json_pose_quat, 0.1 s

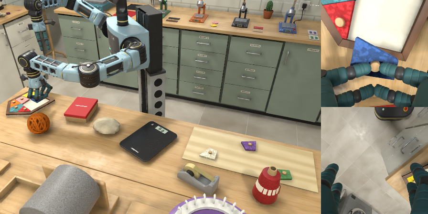R 470 -220 216, 0 0 -100, 0 100 0, 112, tips 19 -66 131, 19 66 131, -19 66 131, -19 -66 131. L 553 124 65, -5 4 -100, -72 -69 1, 9, tips 19 14 108, 19 -12 108, -19 -7 108, -19 6 108. Base. Camera 541 1435 851, -36 -73 -58, -89 45 0
{"right": {"position": [0.470, -0.220, 0.216], "rotation": [0.001, -0.001, -1.000, 0.001], "gripper": 0.112, "thumb": [0.019, -0.066, 0.131], "index": [0.019, 0.066, 0.131], "middle": [-0.019, 0.066, 0.131], "ring": [-0.019, -0.066, 0.131]}, "left": {"position": [0.553, 0.124, 0.065], "rotation": [0.007, -0.918, 0.394, 0.031], "gripper": 0.009, "thumb": [0.019, 0.014, 0.108], "index": [0.019, -0.012, 0.108], "middle": [-0.019, -0.007, 0.108], "ring": [-0.019, 0.006, 0.108]}, "base": [0.000, 0.000, 0.000]}

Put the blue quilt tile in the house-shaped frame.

{"right": {"position": [0.470, -0.220, 0.217]}, "left": {"position": [0.583, 0.105, 0.044], "rotation": [0.011, -0.918, 0.395, 0.022], "gripper": 0.000, "thumb": [0.019, 0.012, 0.107], "index": [0.021, -0.009, 0.106], "middle": [-0.019, -0.005, 0.107], "ring": [-0.019, 0.004, 0.106]}}
